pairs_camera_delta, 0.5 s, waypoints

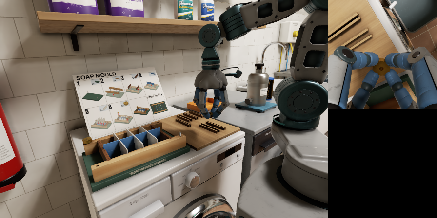R 170 14 630, 7 95 30, -69 26 -68, 22, tips 0 -21 156, 20 0 156, 0 19 156, -21 0 157. Base. Camera 327, -7 -95 -30

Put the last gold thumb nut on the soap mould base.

position x=-59 y=+15 z=-34 rotation rx=-3.5 ry=-48.9 rz=-15.4 grip=-15 thumb thumb_x=+0 thumb_y=+12 thumb_z=-6 index index_x=-16 index_y=+0 index_z=-8 middle middle_x=+0 middle_y=-16 middle_z=-8 ring ring_x=+17 ring_y=+0 ring_z=-9 | base forward=+0 left=+0 turn_left=+0.0
